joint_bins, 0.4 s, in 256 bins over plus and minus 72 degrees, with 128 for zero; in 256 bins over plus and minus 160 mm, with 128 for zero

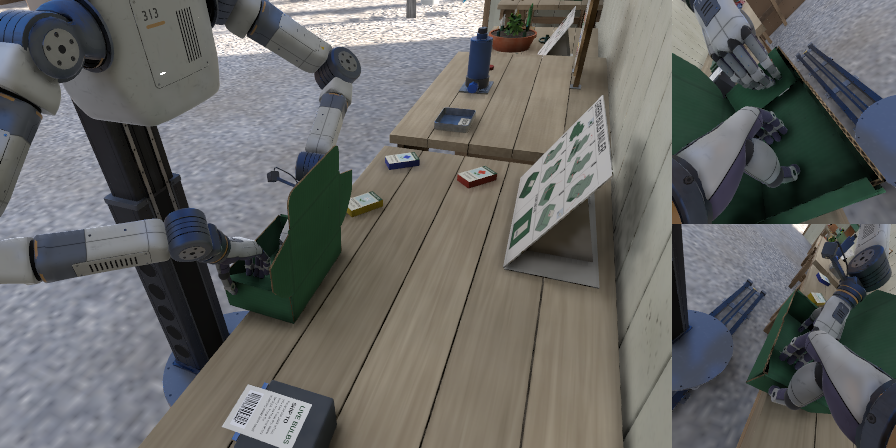R joints -2 51 -41 120 -118 54 130, 283 -151 65, 1 0 -100, 5 100 0, 45, tips 16 19 124, 21 77 125, 3 80 125, -13 77 122, -28 78 109. L joints 46 32 -99 101 52 -33 -13, 332 -6 17, 1 0 -100, -3 100 0, 51, tips 15 -15 124, 20 -83 125, 4 -77 125, -13 -80 121, -27 -82 109. Torso joints 828. Base. Camera 793 -682 688, -38 72 -58, 91 41 -7

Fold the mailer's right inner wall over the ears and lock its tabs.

130 126 125 125 124 133 126 85 128 127 128 128 126 128 128 125 128 128 124 128 128 124 128 128 128 128 128 128 128 128 94 128 128 128 128 128 128 128 128 128 128 128 128 128 128 128 128 128 128 128
